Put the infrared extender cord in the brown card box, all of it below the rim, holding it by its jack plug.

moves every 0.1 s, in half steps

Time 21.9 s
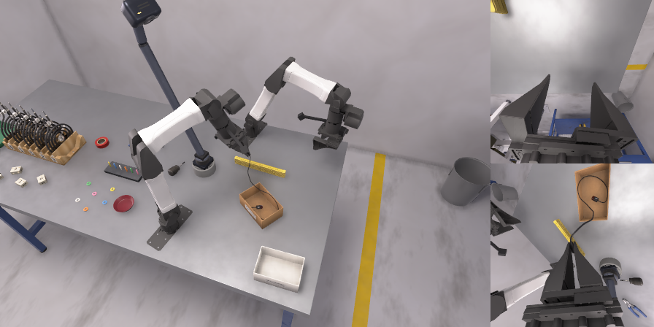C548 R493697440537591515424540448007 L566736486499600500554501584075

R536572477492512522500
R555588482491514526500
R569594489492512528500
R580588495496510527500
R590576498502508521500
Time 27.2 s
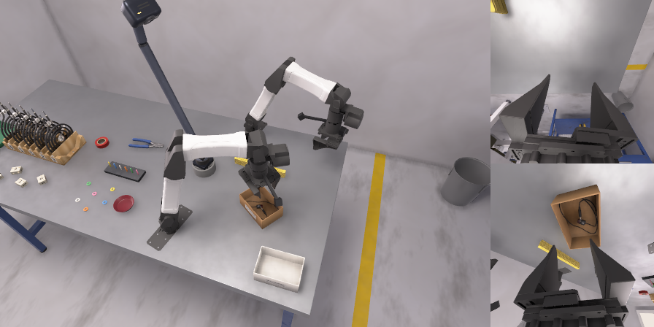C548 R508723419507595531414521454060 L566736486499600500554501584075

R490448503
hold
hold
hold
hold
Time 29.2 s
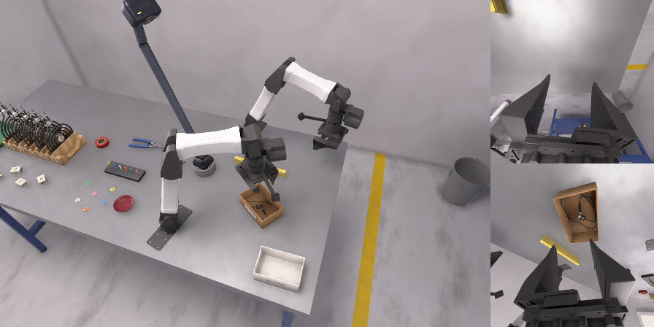C548 R507719419508595531414522454060 L566736486499600500554501584075

done
